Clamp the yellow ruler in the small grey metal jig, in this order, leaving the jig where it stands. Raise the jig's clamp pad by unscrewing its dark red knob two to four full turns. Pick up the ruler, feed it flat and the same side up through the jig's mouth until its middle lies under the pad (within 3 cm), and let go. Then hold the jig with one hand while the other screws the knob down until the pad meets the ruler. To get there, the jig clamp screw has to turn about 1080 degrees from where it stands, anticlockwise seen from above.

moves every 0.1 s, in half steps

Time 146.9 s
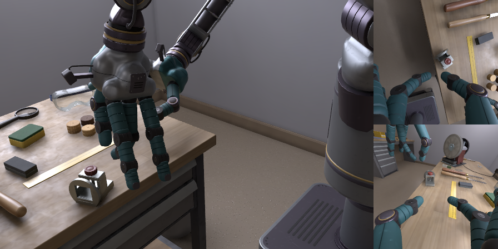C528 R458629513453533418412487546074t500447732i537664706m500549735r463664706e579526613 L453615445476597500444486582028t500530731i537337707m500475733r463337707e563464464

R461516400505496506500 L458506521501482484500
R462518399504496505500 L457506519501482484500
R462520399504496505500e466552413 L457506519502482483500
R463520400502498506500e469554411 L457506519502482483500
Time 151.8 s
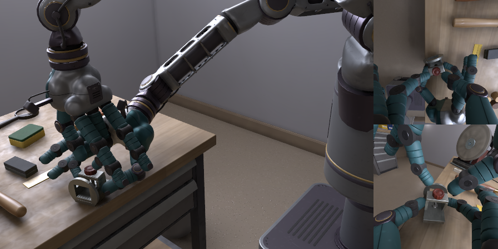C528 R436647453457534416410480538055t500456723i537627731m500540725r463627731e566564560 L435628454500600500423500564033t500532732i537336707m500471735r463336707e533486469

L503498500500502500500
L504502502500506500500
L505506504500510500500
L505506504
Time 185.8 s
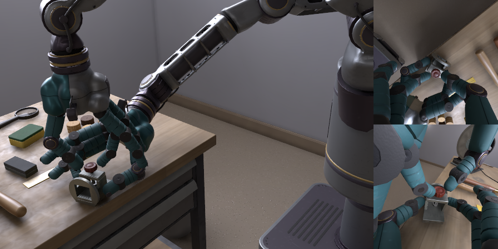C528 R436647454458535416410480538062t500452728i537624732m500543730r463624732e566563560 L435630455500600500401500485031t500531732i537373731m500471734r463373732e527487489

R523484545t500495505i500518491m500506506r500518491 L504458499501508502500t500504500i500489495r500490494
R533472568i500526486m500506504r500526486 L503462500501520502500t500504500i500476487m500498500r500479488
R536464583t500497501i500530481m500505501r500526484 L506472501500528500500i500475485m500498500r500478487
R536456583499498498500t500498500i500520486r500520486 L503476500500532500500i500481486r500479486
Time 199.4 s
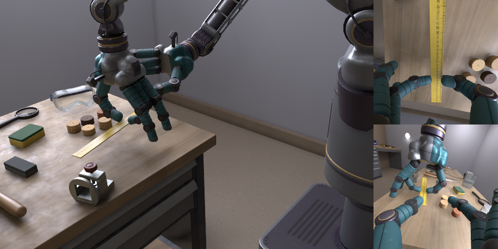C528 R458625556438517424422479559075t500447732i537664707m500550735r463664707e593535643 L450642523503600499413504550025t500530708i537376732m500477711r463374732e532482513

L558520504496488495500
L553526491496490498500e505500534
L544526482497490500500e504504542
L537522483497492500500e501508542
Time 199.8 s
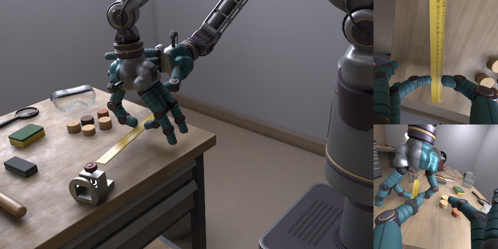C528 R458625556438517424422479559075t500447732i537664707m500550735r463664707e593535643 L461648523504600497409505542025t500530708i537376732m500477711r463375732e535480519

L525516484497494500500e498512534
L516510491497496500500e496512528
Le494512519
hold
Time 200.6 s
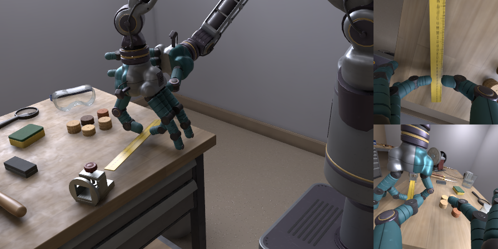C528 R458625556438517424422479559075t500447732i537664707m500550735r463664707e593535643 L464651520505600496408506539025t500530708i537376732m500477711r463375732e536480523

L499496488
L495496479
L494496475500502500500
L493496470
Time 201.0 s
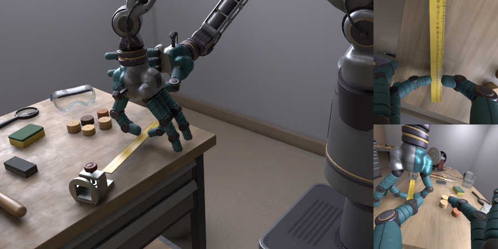C528 R458625556437517424422479559075t500447732i537664707m500550735r463664707e593535643 L463651516505600496408506539025t500530708i537376732m500477711r463375732e535481522

L491496472503500500500
L490494473506500498500
L491494472508500497500
L491496472507500500500
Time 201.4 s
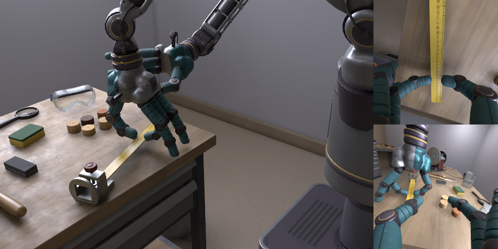C528 R458625556437517424422479559075t500447732i537664707m500550735r463664707e593535643 L460650510507600499409507540025t500530708i537376732m500477711r463375732e532482516

L491496472507500500500
L489494471
L489496471
L492498476
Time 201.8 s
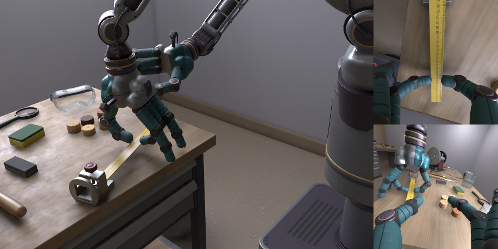C528 R458625556437517424422479559075t500447732i537664707m500550735r463664707e593535643 L458650505507600502409506540025t500530708i537376732m500477711r463375732e530484511

L496496481
L498494491
hold
L503496500
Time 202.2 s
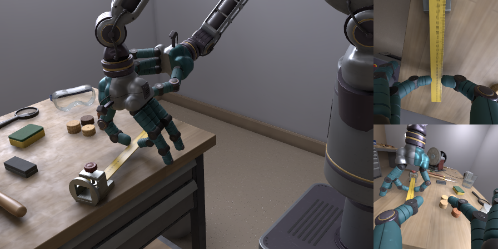C528 R458625556438517424422479559075t500447732i537664707m500550735r463664707e593535643 L457651502507600502409506540025t500530708i537376732m500477711r463375732e530484510

hold
L503496498
L499496488
L493496478
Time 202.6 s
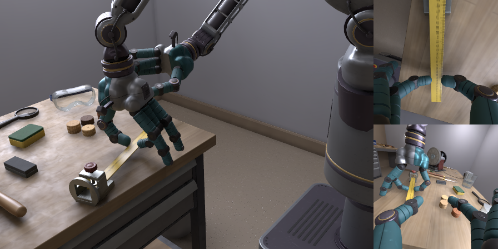C528 R458625556438517424422479559075t500447732i537664707m500550735r463664707e593535643 L456651501507600502409506540025t500530708i537376732m500477711r463375732e530484510

L487496465
L485496456
L483496450
L481496447500500500500
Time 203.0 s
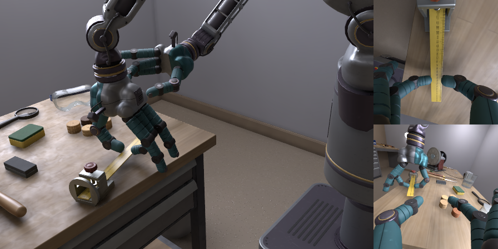C528 R458625556437517424422479559075t500447732i537664707m500550735r463664707e593535643 L453651493507600502409506540025t500530708i537376732m500477711r463375732e527486506

L479496441
L475496436
L476496438
L478496444
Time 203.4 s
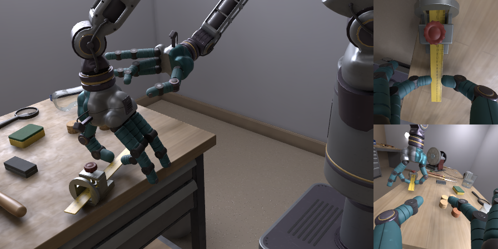C528 R458625556437517424422479559075t500447732i537664707m500550735r463664707e593535643 L447651479508600502409506540025t500530708i537376732m500477711r463375732e524491501

L483498453e483522478
L486498461497500502500e486518481
L488498467e488518487
L490496470e488518491
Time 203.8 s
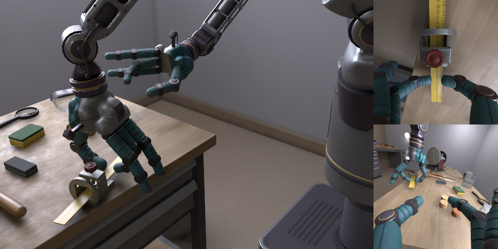C528 R458625556437517424422479559075t500447732i537664707m500550735r463664707e593535643 L444651472508600501409507540025t500530708i537376732m500477711r463375732e521494496

L492498476
L496496485500500503500
L501498494
hold
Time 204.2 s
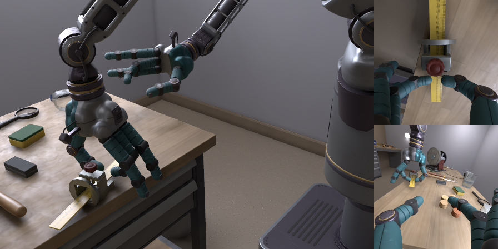C528 R458625556438517424422479559075t500447732i537664707m500550735r463664707e593535643 L442652468507600501409506540025t500530708i537376732m500477711r463375732e521495495

hold
hold
L502494499498498501500t500495498m500509496
Lt500499500m500501500
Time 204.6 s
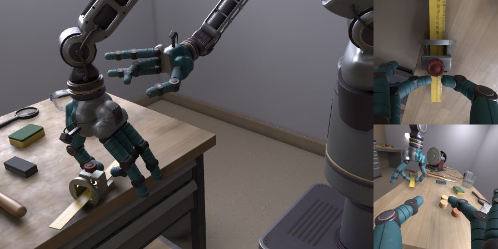C528 R458625556438517424422479559075t500447732i537664707m500550735r463664707e593535643 L442652468506600500408506539025t500530708i537376732m500477711r463375732e521495495

L503492500t500501500m500499500
Lt500502500m500498500
Lt500503500m500497500
L501492502t500506500i500485493m500492500r500486493
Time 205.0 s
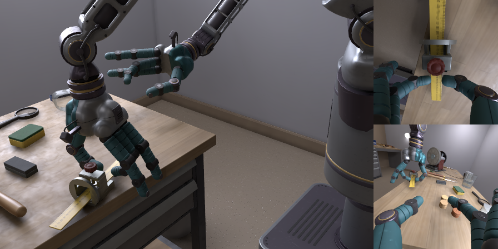C528 R458625556438517424422479559075t500447732i537664707m500550735r463664707e593535643 L442651468506600500408506539028t500531708i537376732m500475711r463375732e521494496

L501484502t500510502i500473485m500488500r500478488
L504468502t500509505i500474485m500488503r500478487
L505442504t500506503i500479485r500479486
L505420504500496500500i500485489m500496503r500482487
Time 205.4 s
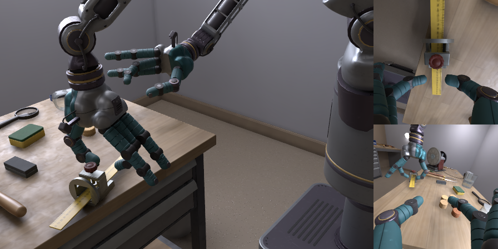C528 R457625556438517424422479559075t500447732i537664707m500550735r463664707e593535643 L442643469506600500408505539051t500541711i537345714m500462714r463346715e523491496

L503414500500484500500i500489491r500487490
L502420499500472503500t500500499
L497432490500466503500r500497497
L493438480500466503500t500500499i500499499
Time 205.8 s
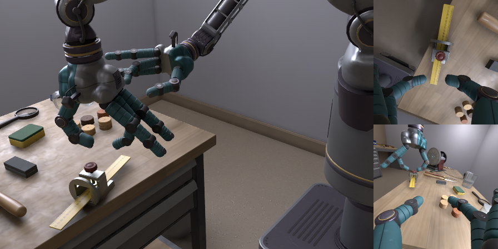C528 R458625556438517424422479559075t500447732i537664707m500550735r463664707e593535643 L442628467503600500402503520052t500541711i537337707m500461715r463337708e530483496

L486450468498466501500t500500501i500499499
L483458460498466501500
L481468454500468503500
L480470453498470504500
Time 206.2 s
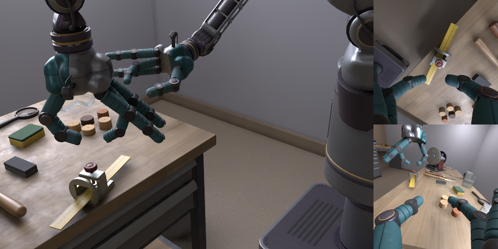C528 R457625556437517424422479559075t500447732i537664707m500550735r463664707e593535643 L437620459501600501400501496052t500541712i537336707m500461715r463336707e530483495

L485478464498478504500
L492484479498486501500
L496490488498494501500
hold
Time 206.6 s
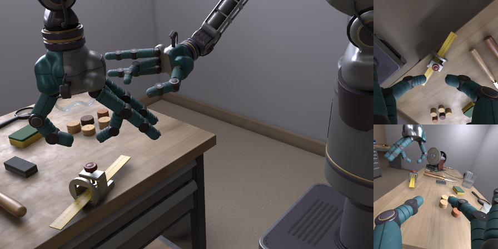C528 R458625556437517424422479559075t500447732i537664707m500550735r463664707e593535643 L435618455501600500401501486052t500541712i537336707m500461715r463336707e529484494

hold
hold
Lt500504503m500497503
Lt500519514m500480514
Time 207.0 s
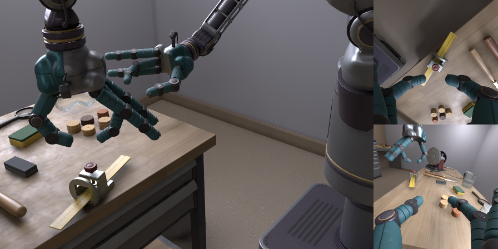C528 R458625556438517424422479559075t500447732i537664707m500550735r463664707e593535643 L435618455500600500401500487056t500543714i537336707m500459717r463336707e529484494

Lt500547522m500452521
Lt500564517m500442516
Lt500554507m500450506
Lm500472499
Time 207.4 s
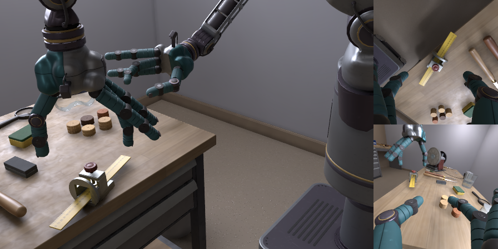C528 R458625556438517424422479559075t500447732i537664707m500550735r463664707e593535643 L435618455500600500401500487185t500608734i537336707m500395736r463336707e529484494

Lm500483498
Lt500508499
Lt500506499
Lt500506499
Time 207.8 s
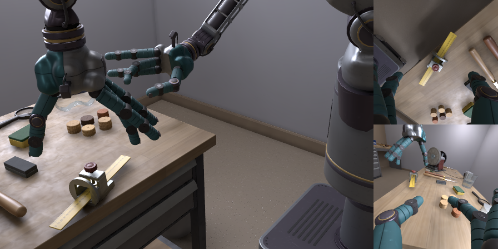C528 R458625556438517424422479559075t500447732i537664707m500550735r463664707e593535643 L435618455500600500401500487202t500618733i537336707m500383735r463336707e529484494

R502496493 Lt500487499m500506500
R500496480502498499500 L503496500t500488499m500512500
R498496457502496499500 L503498500t500490499m500511500
R493494430503496498500 Lt500494499m500511499
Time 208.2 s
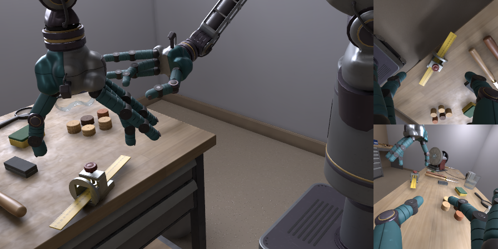C528 R457625550439518423421479557075t500447732i537664707m500550735r463664707e591535641 L435618455500600500401500487183t500606732i537336707m500395735r463336707e529484494

R492496409506494498500 L504500499t500494500m500511500
R492494402506494498500 Lt500494500m500511500
R493496400505494496500 L503498500t500494500m500512500
R492494402505494496500e464494435 L503498500t500493500m500512500
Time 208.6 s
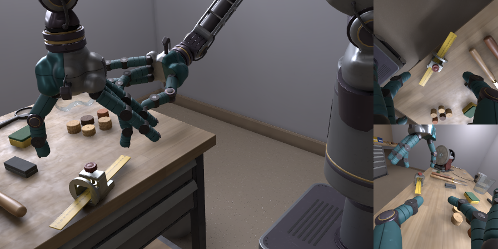C528 R455625533443522421418479553075t500447732i537664707m500550735r463664707e585534631 L435619454500600500401500487164t500600732i537336707m500408735r463336707e529484494

R491496400508494497500 L503500500t500493500m500512500
R489498398508494497500 Lt500492500m500512500
R491504400506494495500 L504500502t500492500m500512500
R489506401506494498500 Lt500492499m500512500
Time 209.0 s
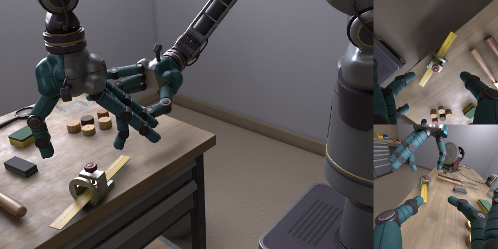C528 R452626511449527418414480547075t500447732i537664707m500550735r463664707e578533617 L435620455500600500401500487140t500591732i537336707m500423735r463336706e529484495

R487510405506494498500 L503498500t500491499m500512500
R486516404506494498500 L503498500t500490500m500512500
R484520405504496499500 L504500499t500490500m500512500
R484528408504496499500 Lt500490500m500512500
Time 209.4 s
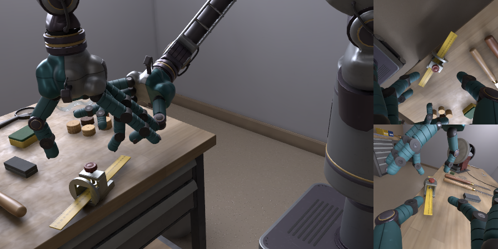C528 R449631489455531416411480541075t500447732i537664707m500550735r463664707e572537601 L435621454500600500401500487112t500579732i537336707m500439735r463336707e529484495

R484528415504498499500e475538416 L503498500t500490500m500512500
R484526425504498499500 L503498500t500490500m500512500
R488520440504500499500 L503498500t500490500m500512500
R493512460 Lt500488500m500512500
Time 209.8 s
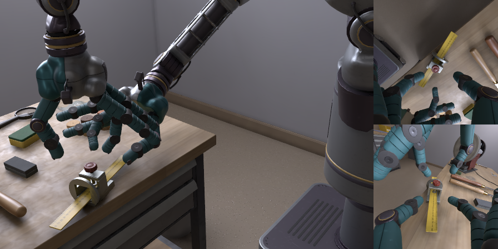C528 R445637474458534416409480537075t500447732i537664707m500550735r463664707e568544585 L435621454500600500401500487086t500568732i537336707m500454735r463336706e529485495

R497502480 Lt500488500m500512500
L504496502t500488500m500512500
R501496502 Lt500488500m500511500
R502496503500500500500 Lt500488500m500505500
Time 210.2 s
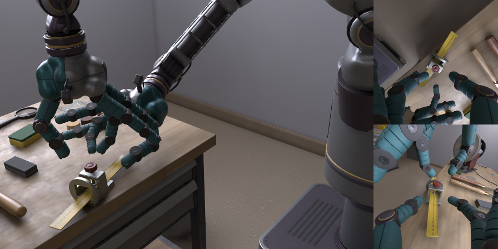C528 R445638472457534416410480538075t500447732i537664707m500550735r463664707e567545583 L435621455500600500401500487058t500554732i537336707m500468735r463336706e528485495

Lt500488500m500504500
R503496500 Lt500488500
L504494499t500488500
Lt500488500
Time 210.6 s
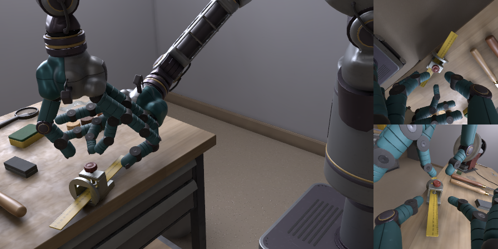C528 R445638472457534416410480538075t500447732i537664707m500550735r463664707e567545583 L435621454500600500401500487042t500540732i537336707m500470735r463336706e528485495

Lt500498499i500501501m500503499r500501501
Lt500495498i500506506m500511497r500507506
Lt500496500i500499500m500499500r500500499
Lt500495500i500501501m500504499r500501501
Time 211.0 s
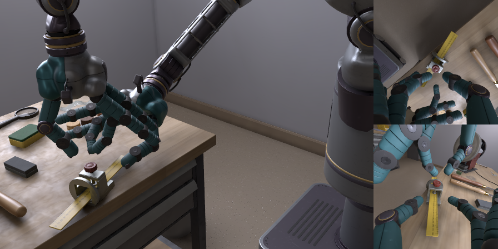C528 R445638472457534416410480538075t500447732i537664707m500550735r463664707e567545583 L435621455500600500401500487031t500535731i537338709m500476733r463340710e528485495

Lt500501501i500497497m500494502r500496496
Lt500500501i500499499m500498500r500498499
R502496499 Lt500499500i500496496m500496501
R498502491 Lt500498500
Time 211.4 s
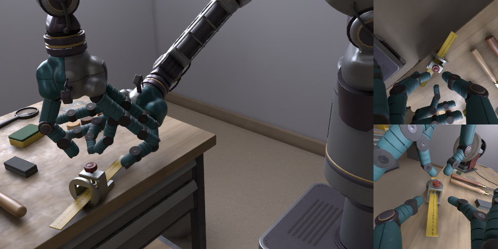C528 R445638472457534416410480538075t500447732i537664707m500550735r463664707e567545583 L435621455500600500401500487034t500534732i537339710m500472734r463335706e528485495

R493510478 L504498499r500501500
R485522459 L503502500i500495495
R480530445 L503504500m500499500r500498498
R477528445 L503506500r500496497
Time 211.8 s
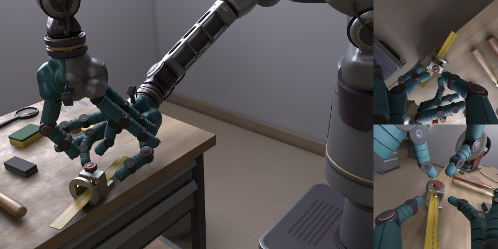C528 R441643463459534416409481536075t500447732i537664707m500550735r463664707e566553574 L435622454500600500401500487034t500533732i537339710m500471734r463341711e528485495

R479520448500502503500 L503504500r500496496
R482510456 L503504500r500496496
R486504461 L503504500
R490498473 L503506500
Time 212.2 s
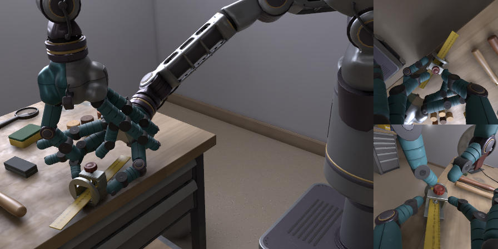C528 R437646454459534415409480536075t500447732i537664707m500550735r463664707e566563563 L435624454500600500401500487034t500532732i537339710m500470734r463336707e528486495

R494498485t500503498m500497497 L503504500
R498496494t500508488m500491486
Rt500511481m500488479 L503496500
R504498499t500509489m500499500 L503496500
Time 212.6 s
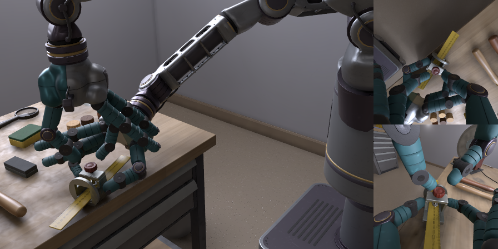C528 R436647453458534416409480537058t500455719i537664707m500541719r463664707e566564561 L435625454500600500401500487034t500532732i537339710m500470734r463336706e527486495

R504500502t500504502i500497503m500496505r500497503
Rt500505506i500492507m500489504r500492507
Rt500507504i500490508m500483496r500488510
Rt500508500i500490508r500489509
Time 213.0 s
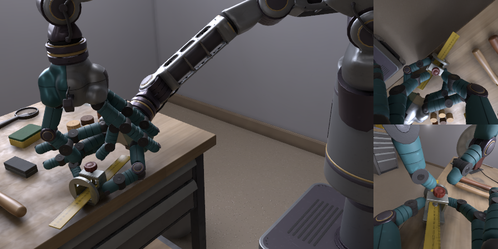C528 R436647453458534416409480537056t500456724i537655714m500541727r463655715e566565561 L435625454500600500401500487034t500532732i537339710m500470734r463336706e527487495

Rt500510495i500490508m500485492r500490508
Ri500490507m500485493r500490507
Rt500510495i500489507r500492506
Ri500493505m500485495r500494504
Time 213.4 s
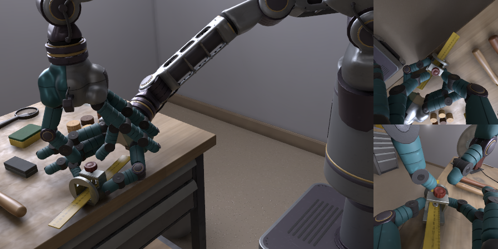C528 R436647453458534416409480537056t500457722i537642723m500541725r463644723e566565561 L435626454500600500401500487034t500532732i537339710m500470734r463336706e527487495

R504496502i500491506r500495503
L501496502
Ri500499500r500497502
Ri500501499r500496502
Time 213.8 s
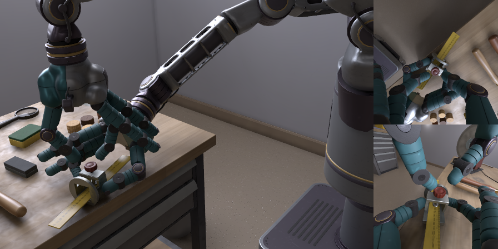C528 R436647453458534416409480538056t500457722i537637727m500541725r463639726e566565561 L435626455500600500401500487034t500532732i537339710m500470734r463336706e527487495

Ri500500499
Ri500496502m500486496 L504500502
Ri500495503r500496502 L504508502501504502500
Ri500494503r500495502 L502514503
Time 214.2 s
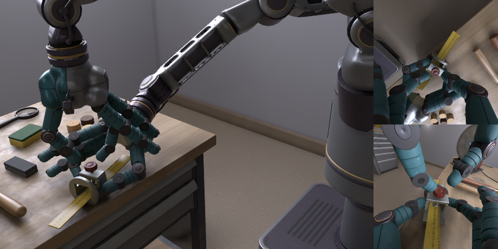C528 R436647453458534416409480538056t500457722i537634729m500541725r463634728e566565561 L435627455500600500401500488034t500532732i537339710m500470734r463336706e527487495

L503516500500504500500
Rr500496502 L503514500
Rt500510496i500497501r500495502 L503512500
L503506500i500497497
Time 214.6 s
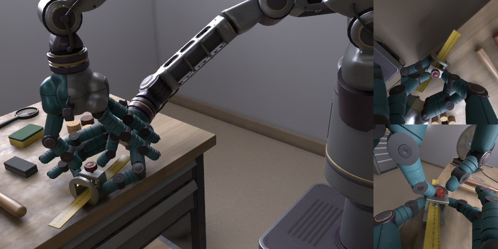C528 R436647453458534416409480538056t500457722i537629731m500541725r463629731e566565561 L435631455501600500401501489034t500532732i537339710m500470734r463336706e525489495

Ri500496501r500496501 L503502500498498501500t500497499i500498498m500504499r500502502
Lt500498500i500496496m500502500r500499500
Lt500499500i500496496r500500501
L503496500500526500500t500497499i500498498m500506498r500504504
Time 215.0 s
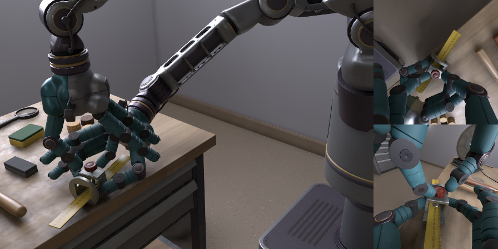C528 R436647453458534416409480538056t500457722i537625732m500541725r463625732e566565561 L435631455500600499401500490031t500531731i537341712m500471734r463336707e525489495

L504496499500568500500t500494498i500503503m500511496r500509508
L503496498500600500500t500493498i500508506m500512496r500510508
L502496499503610500500t500493498i500510507m500511496r500510508e503502450
L502494499503610500500i500510507m500511497r500510508
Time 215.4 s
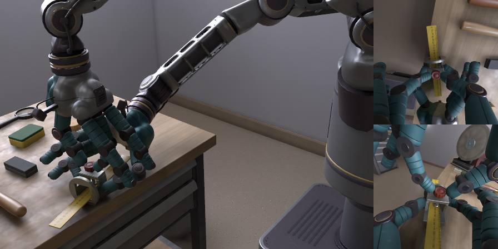C528 R436647453458534416410480538056t500458721i537625732m500542725r463625732e566565561 L435632455500600499419501558026t500528731i537351719m500474733r463348717e527487489

L502494499503610500500i500511507r500510507
L503496500501604502500t500495499i500508505m500509498
L503496500500568500500t500498500i500499500m500503499r500499499
L503494500502526499500t500501500i500493495m500499500r500492494
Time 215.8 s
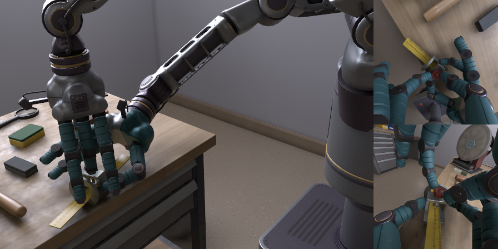C528 R436647453458534416410480538056t500458721i537625732m500542726r463625732e566565561 L435632455500600499467501594026t500529731i537358724m500475734r463356722e529486482

L503496500
R506496501500500500500 L504496499501490502500i500495496
L504496499501456502500i500495496
L503496500500416500500i500491494
